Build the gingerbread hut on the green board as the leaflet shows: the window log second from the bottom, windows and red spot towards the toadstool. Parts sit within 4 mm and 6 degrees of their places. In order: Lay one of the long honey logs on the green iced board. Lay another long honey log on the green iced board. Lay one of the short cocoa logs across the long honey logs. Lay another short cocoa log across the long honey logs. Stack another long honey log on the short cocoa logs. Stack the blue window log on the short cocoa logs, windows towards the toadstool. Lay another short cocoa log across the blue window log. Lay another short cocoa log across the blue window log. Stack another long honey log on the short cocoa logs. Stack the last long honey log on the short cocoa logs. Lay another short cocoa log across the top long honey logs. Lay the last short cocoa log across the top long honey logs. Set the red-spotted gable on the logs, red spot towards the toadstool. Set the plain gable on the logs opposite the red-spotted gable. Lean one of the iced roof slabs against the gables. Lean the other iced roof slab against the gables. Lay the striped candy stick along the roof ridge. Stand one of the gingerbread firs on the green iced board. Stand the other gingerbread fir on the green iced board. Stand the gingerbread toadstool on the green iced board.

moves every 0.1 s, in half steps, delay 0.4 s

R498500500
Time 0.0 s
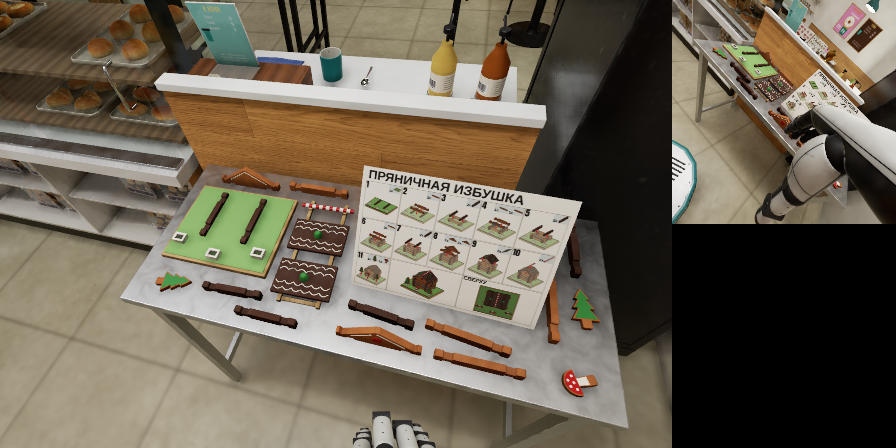C553 R500652246499600500498500600136t521485675i530648677m506649678r482650673l460647646e407559219

hold
Ri501500500m501500500r500485502l500497502
Ri503500500m502500500r501441491l502469509
Ri503500500m503500500r502417458l509424494
Rr503431425l510415454
Rr502470436l506447436
R498498502l501486452
Rr501500492l500500482
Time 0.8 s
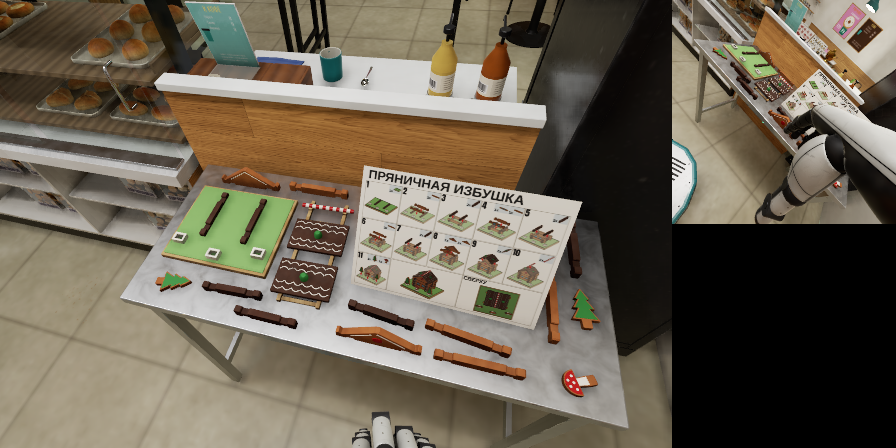C553 R500652246499600500498500600136t521485675i532648677m507649678r483606670l462625654e407559219

Ri501498501r501500497l501502492
R504498508t500506501i501491501m500494500
R512496522t500511502i500486501m500488500
R522500534500502500500t500512501i500489500m500488500
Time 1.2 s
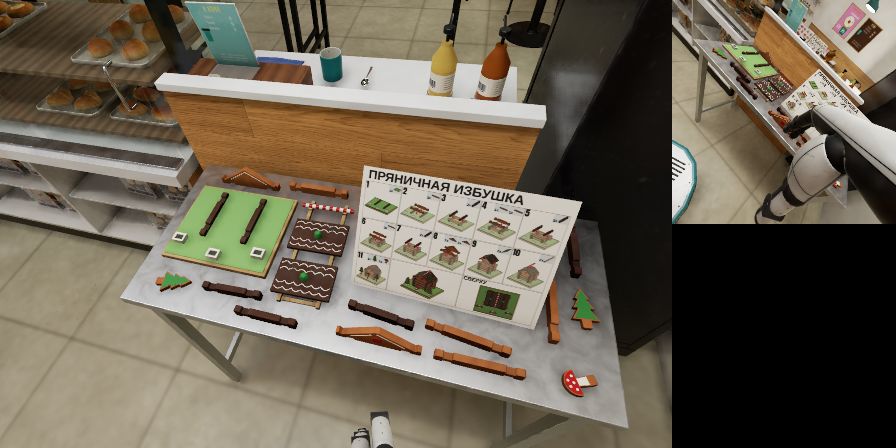C553 R500652246499600500498500600136t521484675i533648677m509649678r485557596l469554591e407559219

R527512542500504500500t500512500i500490499m500488500
R529520546500504498500t500510500i500489500m500488500
R529524548500506498500t500511500i500488500m500488500
R529522548502508498500t500511500i500487500m500488500
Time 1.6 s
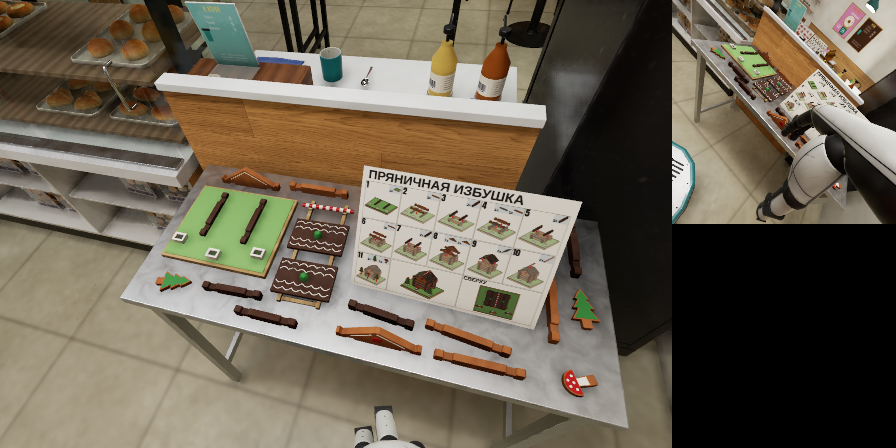C553 R502652249499600500498500600124t522493677i533636678m509640678r486557594l470555585e408559219

R529522546502508498500t500510500i500488500m500488500
R529522546502508498500t500510500i500488500m500488500
R531522546502508498500t500510500i500488500m500488500
R529522546502508498500t500510500i500488500m500488500
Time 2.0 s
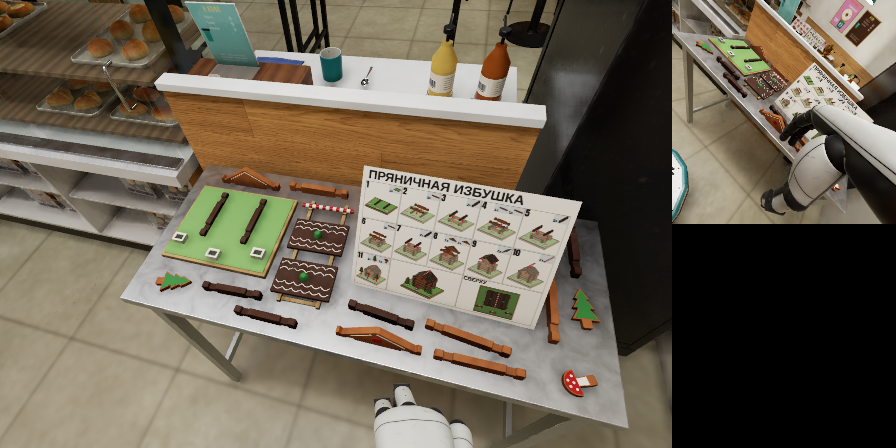C553 R508657259498600499503501600095t522507677i534622678m509625678r486557594l470556585e414560221

R529522546502510496500t500510500i500488500m500488500
R529522546502510496500t500510500i500488500m500488500
R529522546502508498500t500510500i500495500m500488500
R529522546502508498500t500511500i500494500m500495500
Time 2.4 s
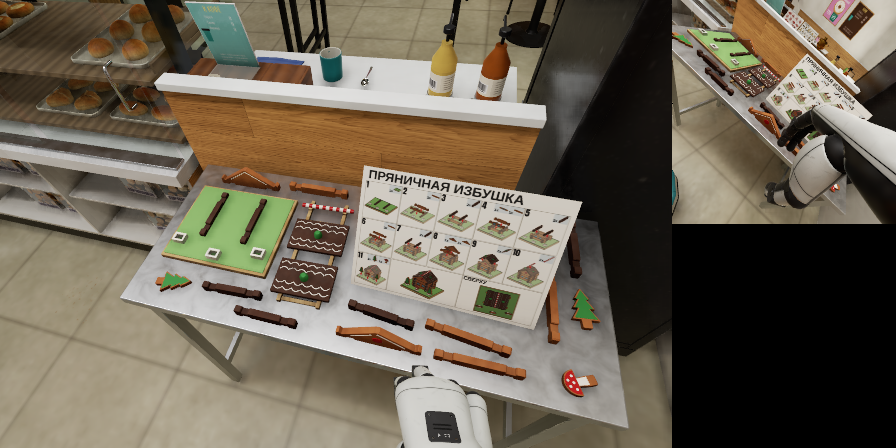C553 R515662269498600499508501600066t521520677i534606678m509609678r486557594l470556585e421562223

R529522546502510496500t500511500m500495500
R529522546502510496500t500504499i500496499m500497499r500500499l500500499
R529522546502508498500t501516496i499491498m500489497r500501496l500500497
R529520544500508498500t500501500i500499500m500499500r499500500l500500499
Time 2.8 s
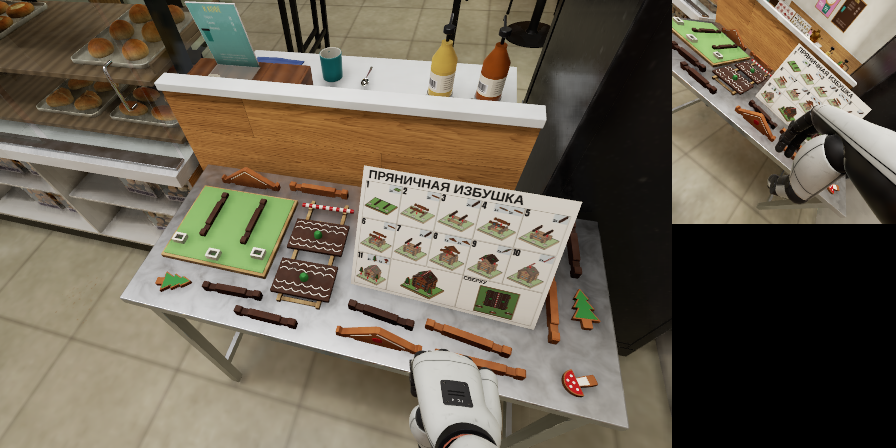C553 R522667279498600499515501599040t522532677i534594678m509594678r486557594l470556585e428565227

R529522546500510498500t501511498i499496499m500496499r500500499l501500499
R527520544502510496500t499495502i501505501m500505502r500500502l501500502
R529522546502508496500t499497501
R529520544502508498500l500500501
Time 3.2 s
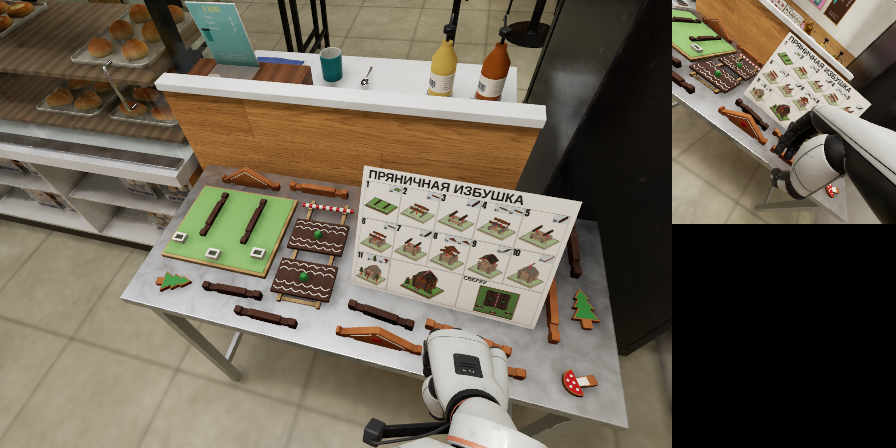C553 R528672289498600499521501598018t522546675i533586677m509586676r486557592l470556583e434568230

R529522546502508498500
R529522544502510498500
R529522544502510498500
R531522544502508496500
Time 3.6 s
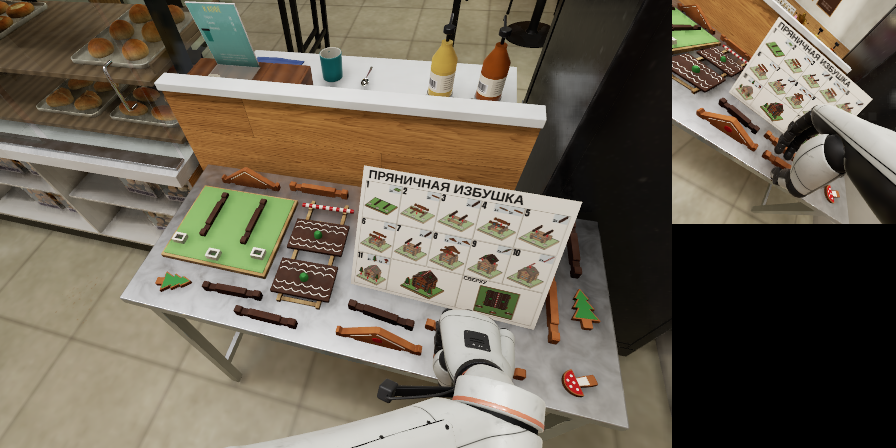C553 R535677298498600499528501596025t521544676i534590678m509590678r486557593l470555585e440573235

R529522544502508496500
R527524544500508498500
R527530542500506498500
R524534536502504498500
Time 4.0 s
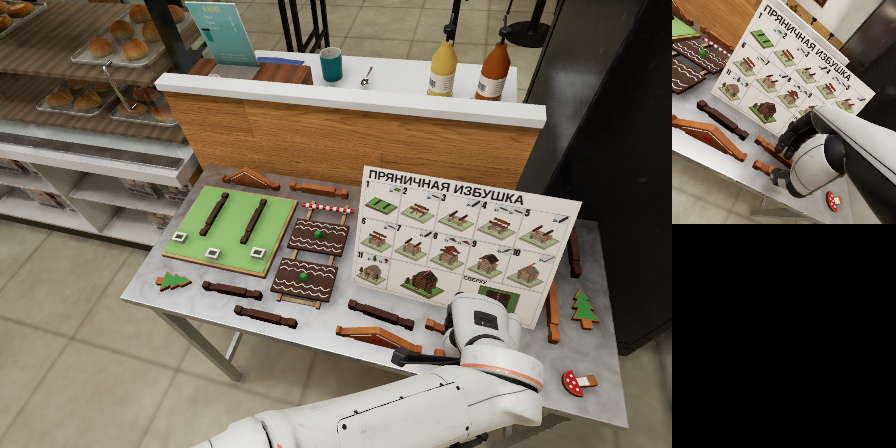C553 R542682308497600500534501594026t521543677i534590678m509590678r486557594l470555585e446578240

R518534528502504498500
R510532516
R504528508502502496500
R500516502
